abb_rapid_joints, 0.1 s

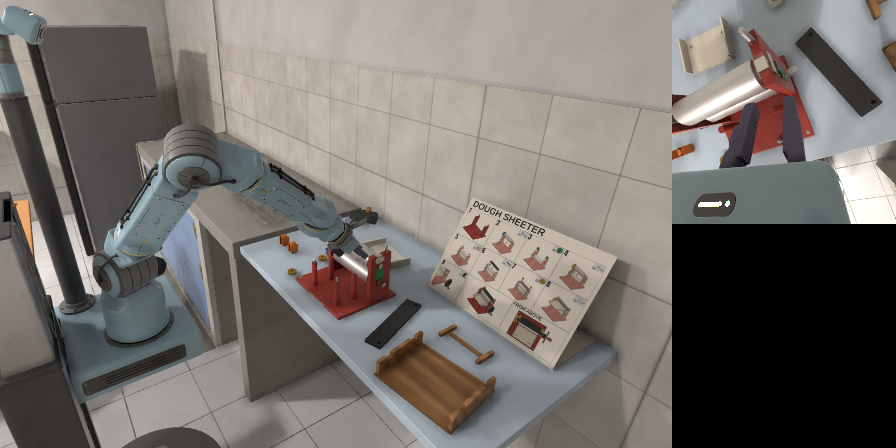R joints 68 37 53 113 -97 12 -109, 589 -239 191, 70 -6 -72, -22 -97 -13, 27. Torso joints 516. Base. Camera -29 -1004 752, 51 74 -44, 82 -57 1
MoveAbsJ [67.6,37.3,52.7,113.0,-97.3,11.8,-109.4], vmax, fine, tool0;
g_MoveTo 27.3;
Set_torso [515.7];
Set_base [0.0,0.0,0.0];

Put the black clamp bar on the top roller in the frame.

MoveAbsJ [74.9,39.0,58.0,116.0,-80.2,15.1,-109.2], vmax, fine, tool0;
Set_base [-0.1,0.0,0.0];
